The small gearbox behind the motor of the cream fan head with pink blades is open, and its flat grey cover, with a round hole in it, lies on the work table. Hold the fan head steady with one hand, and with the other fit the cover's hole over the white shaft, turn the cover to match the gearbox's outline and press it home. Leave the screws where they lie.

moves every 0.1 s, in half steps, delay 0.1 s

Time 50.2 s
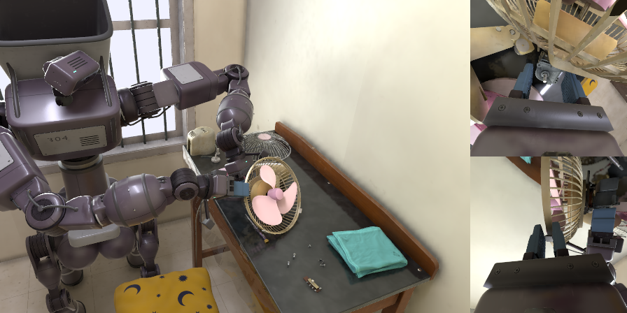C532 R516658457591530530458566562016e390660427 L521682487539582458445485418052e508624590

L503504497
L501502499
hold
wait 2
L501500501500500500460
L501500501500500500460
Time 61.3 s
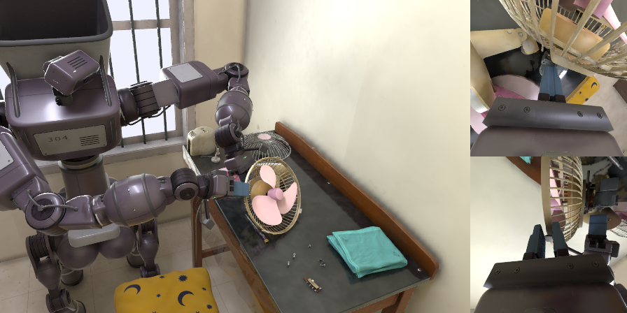C532 R516658458591530530458566562016e390660427 L521678489544582462448489416000e507622590

L504508496
hold
L504510496
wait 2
L501504499
L499500501
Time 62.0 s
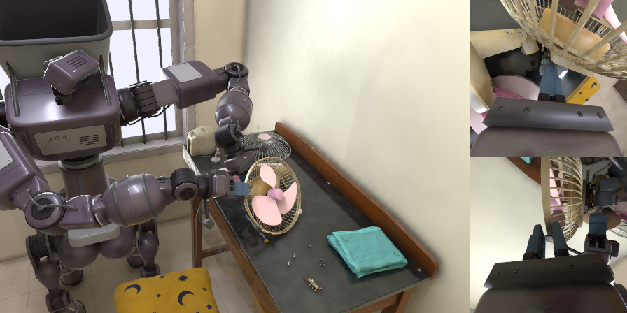C532 R516658458591530530458566562016e390660427 L521678489544582462448489415000e507622590

L494496503
L490492504500500500525
L493494504
L497498503
hold
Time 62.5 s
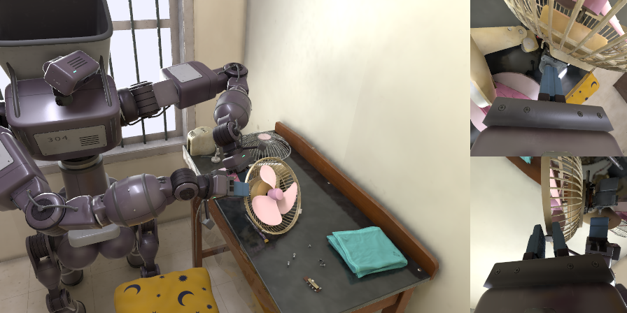C532 R516658458590530531457566562016e390660427 L520677490544582462448489415004e507622591

hold
hold
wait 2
L506512497500500500497
L510522493
L512524490
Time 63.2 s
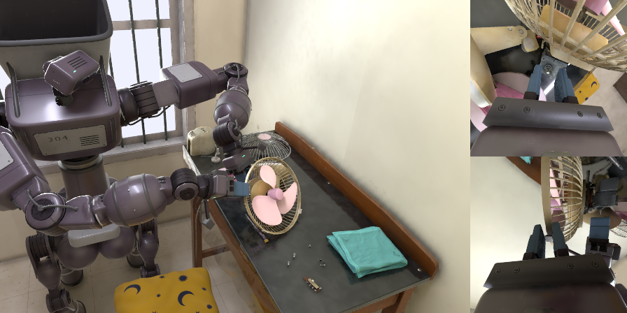C532 R516658458591530531458566562016e390660427 L520679489544582462448489415025e507622590

L510518493
L507512496
L506508497
hold
L501504499499498501500
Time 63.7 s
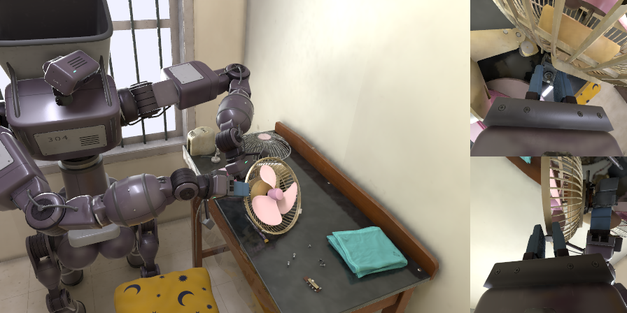C532 R516658458590530531457566562016e390660427 L522682488544582462448489415022e509622588

L501502499
L501502499499496501500
hold
hold
hold
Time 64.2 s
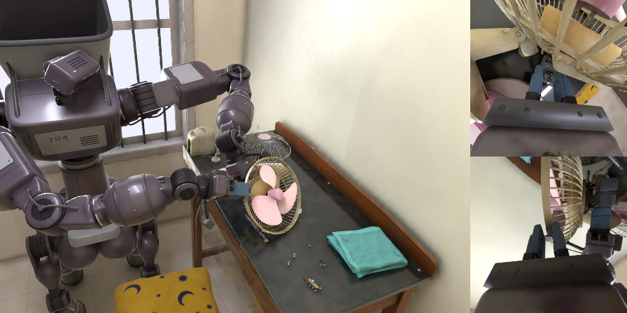C532 R516658458591530531458566562016e390660427 L522682488544582463450488414022e509623588

L501502499
L503502497
hold
hold
L504504496
hold
L507506496
hold
L507508496
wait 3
L506506497
L504502498
L503500500
L500498500
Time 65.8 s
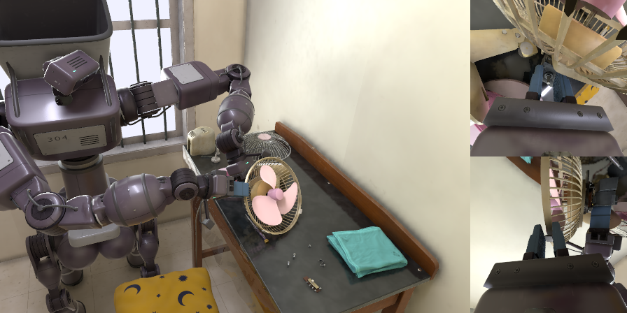C532 R516658457591530530458566562016e390660427 L523682487543582462449488415022e509623588

L499494501
L496492504
hold
hold
hold
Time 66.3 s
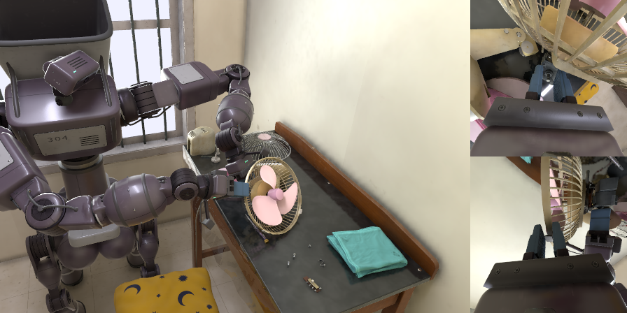C532 R516658457591530530458566562016e390660427 L522681488544582462450488415022e508623589

hold
L500500500
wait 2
L504504498
L506508497
L506508497e504492493
R501502501500500500528 L503506497
L503504497
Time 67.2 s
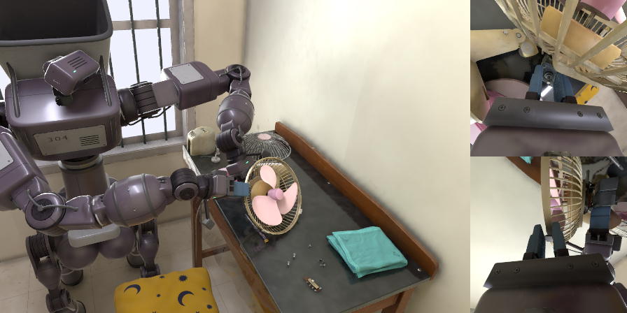C532 R516658457591530530458566562016e390660427 L523682487544582463450488414022e509622588

L503506497
L506506497
R497500497499500501540 L506508497
R483494492
R466488487
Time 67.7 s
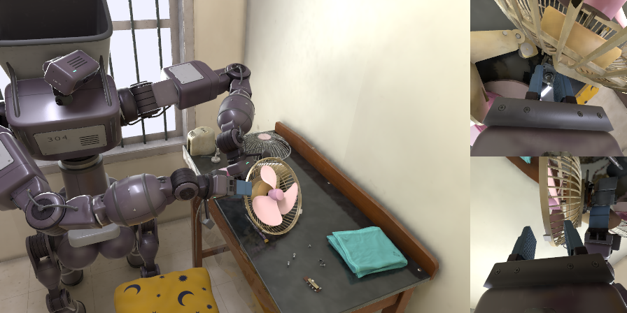C532 R515658458590530530457566562065e389660426 L523682487543582462449487415022e509622587

R446482479 L505508491500494500500
R433478475 L508508483500486500500
R429476474 L512508476501480499500
R429476474 L513506474501478499500
R431478476 L515506473501478499500
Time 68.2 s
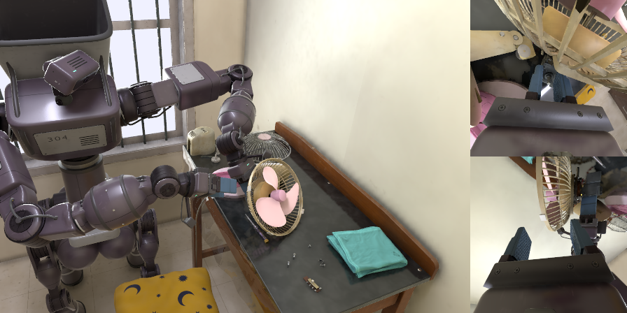C532 R500653453590530530457566562070e377664416 L524682484547582466458487410022e513621581

R434478476 L515506476501476499500
R449482482 L516506477501476499500
R464488485 L517506483501478499500
R483494495 L519506485500478500500
R494500497 L518506490501480499500
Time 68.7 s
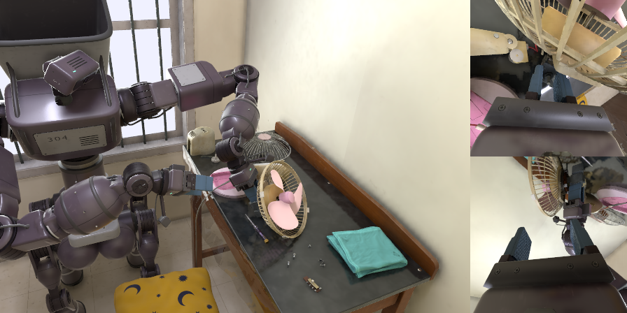C532 R487649448590530530457566562070e367665410 L527683479552582475475487404022e518617570

L515506493501484499500
L513506495501488499500
L508506497500492500500
hold
R501500499
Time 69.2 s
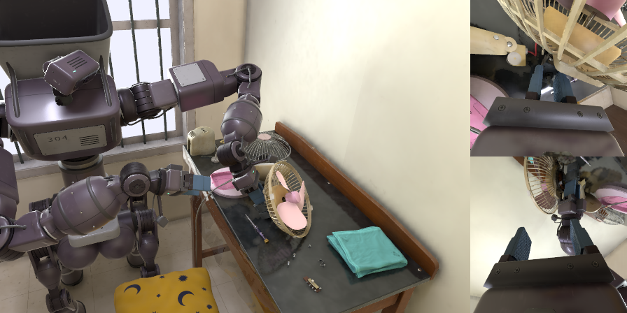C532 R487649448590530530457566562070e367665410 L530683477554582481485487402022e519615565

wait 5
R501502499
R501504499
hold
hold
hold
L510506498501492499500
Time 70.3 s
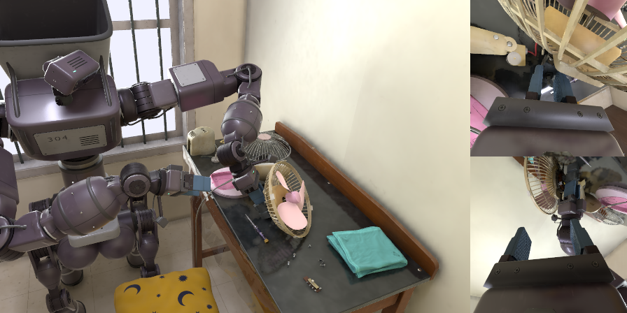C532 R487649448590530530457566562070e367665410 L530683477554582481485487402022e519615565

L517506494501486499500
L522506491500478500500
L525506491500476500500
L527506492500474500500
L527506492501472499500
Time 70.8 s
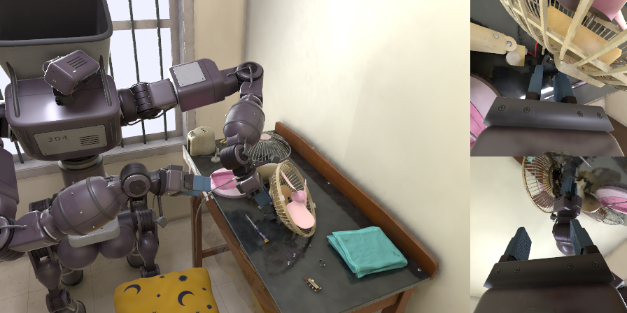C532 R487649448590530530457566562070e367665410 L534683475557582490502486401022e520610558

L527506495503472500500
L527506498503472500500
L528506499500474500500
L528506499500474500500
L525504499501476499500
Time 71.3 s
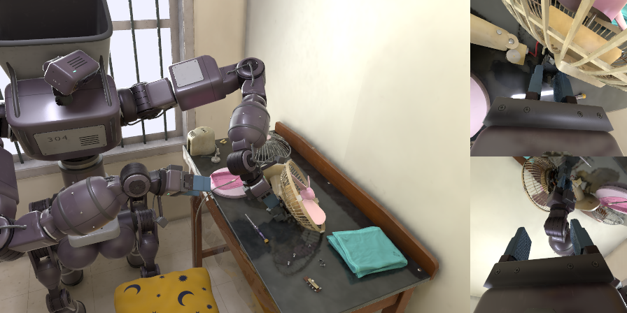C532 R487649448590530530457566562070e367665410 L540683474557582503524486404022e520604548

L521504498501478499500
L520506499501482499500
L517506500500486500500
L511506503
hold
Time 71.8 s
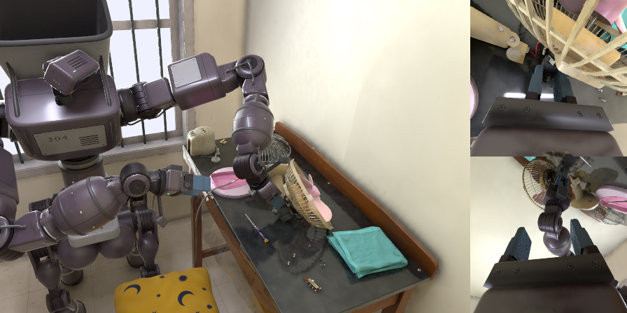C532 R487649448590530530457566562070e367665410 L543683473557582510536486408022e520601542

L506506503503498500500
hold
L503506503
hold
L501504501
L499500501
L494494500
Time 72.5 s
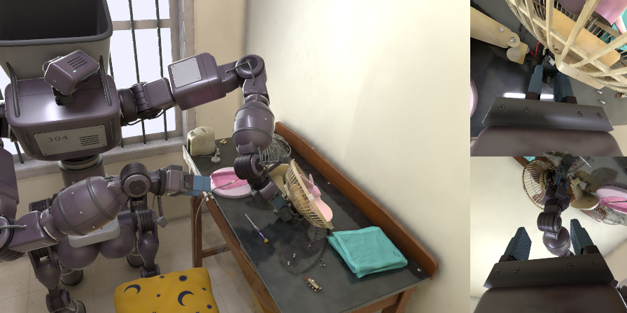C532 R487649448590530530457566562070e367665410 L543683473557582511537487408022e520600542

L487486499
R500498500 L483476498
L480474498
R500502500501500499500 L484478496
R500502500
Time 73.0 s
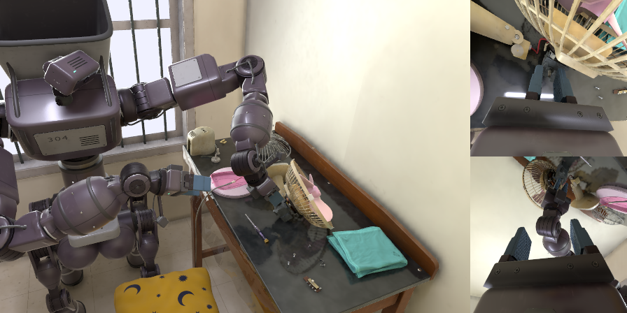C532 R487649448590530530457566562070e367665410 L540678473556582511537487408022e520601544

hold
hold
hold
hold
R481496493 L489486497500500500523
R463488487e467494477 L476468496500500500540
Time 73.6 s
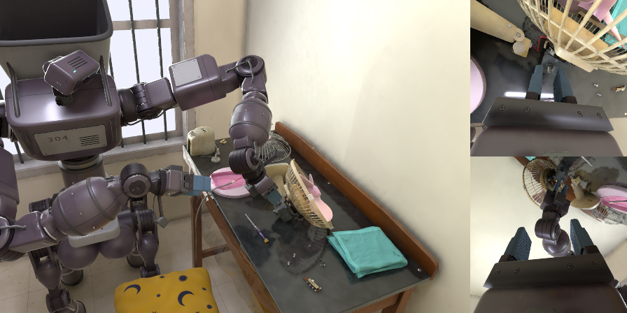C532 R487649448590530531457566562070e366666409 L539677472557582511537487408022e520601544

R443482479e453492472 L462446494500500500540
R439480480e450494472 L453438494500500500540
R449484484e457500478 L453438494500500500528
R463488487 L457444495
R481494493 L469456498
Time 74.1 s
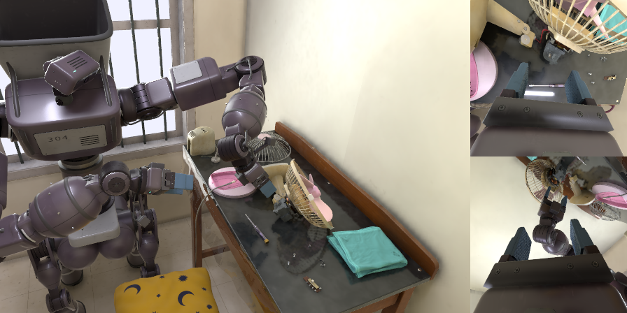C532 R474645443591530531458566562070e356665403 L529663471557582511536487408072e520603547

L476470499
R500500500 L487484499
R501502499
hold
hold
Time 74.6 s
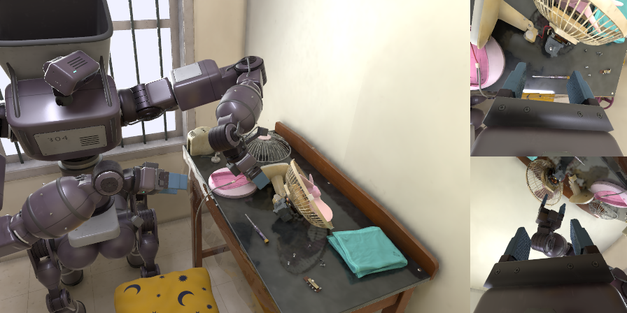C532 R472644443590530531457566562070e355665403 L525658471557582511536487408072e520602547

hold
hold
hold
L500500500
hold
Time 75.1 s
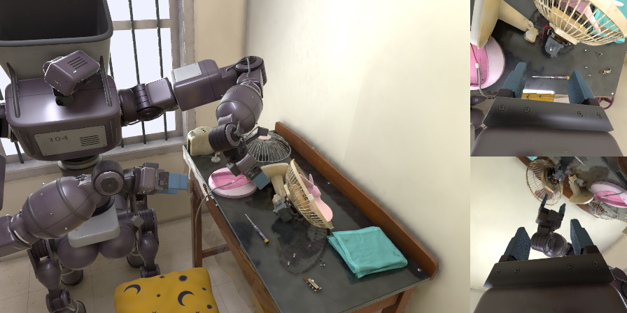C532 R472644443590530531457566562070e355665403 L525658471557582511536487408072e520602547

hold
hold
hold
hold
hold
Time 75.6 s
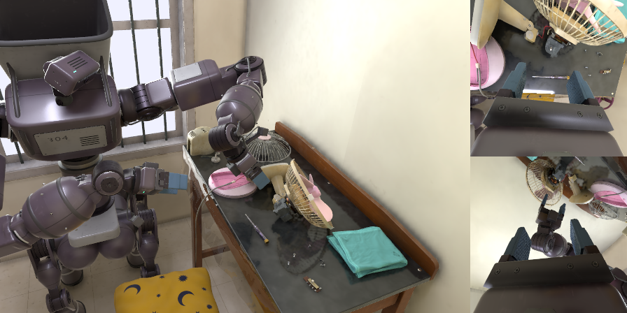C532 R472644443590530531457566562070e355665403 L525658471557582511536487408072e520602547

done
